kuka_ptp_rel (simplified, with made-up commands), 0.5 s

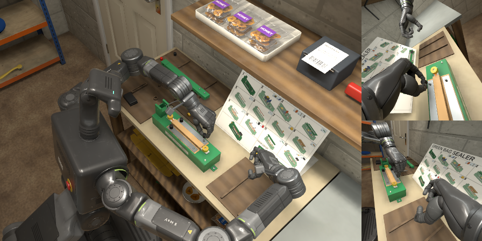R joints 119 65 -101 76 148 -75 -36, 526 -304 946, -28 44 -85, 64 75 18, 21, tips 16 22 106, 17 72 108, 6 43 74, -10 40 66, -22 39 59. L joints 102 23 -78 105 79 -60 20, 484 -82 906, 6 -12 -99, -42 90 -13, 4, tips 13 -32 124, 16 -56 125, 7 -45 63, -10 -43 56, -22 -42 51. Torso joints 152. Base. Camera -15 -746 2000, 32 55 -77, 86 -51 0

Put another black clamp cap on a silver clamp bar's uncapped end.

R: GRIP(20.4)
L: PTP_REL {A1 -1.08, A2 0.15, A3 -0.38, A4 0.22, A5 -0.79, A6 0.79, A7 -0.07}
L: GRIP(0.0)
